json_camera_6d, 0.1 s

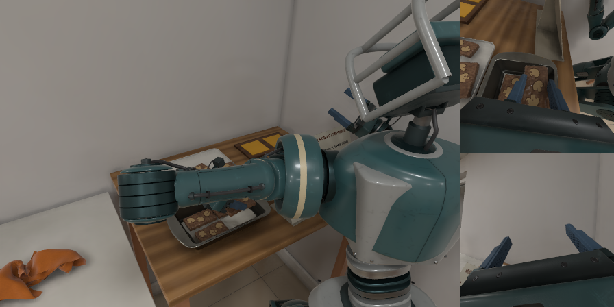R 351 -163 947, -76 -64 13, 61 -62 49, 110. L 24 143 896, 69 33 64, 46 49 -74, 42. Base. Camera 678, 2 -85 -53
{"right": {"position": [0.351, -0.163, 0.947], "rotation": [0.233, -0.455, -0.860, 0.611, -0.619, 0.493], "gripper": 0.110}, "left": {"position": [0.024, 0.143, 0.896], "rotation": [0.557, -0.810, -0.185, 0.460, 0.486, -0.743], "gripper": 0.042}, "base": [0.000, 0.000, 0.000]}

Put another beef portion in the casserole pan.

{"right": {"position": [0.351, -0.163, 0.947], "rotation": [0.233, -0.455, -0.859, 0.611, -0.619, 0.493], "gripper": 0.110}, "left": {"position": [0.024, 0.144, 0.893], "rotation": [0.561, -0.805, -0.193, 0.445, 0.490, -0.750], "gripper": 0.038}, "base": [0.000, 0.000, 0.000]}
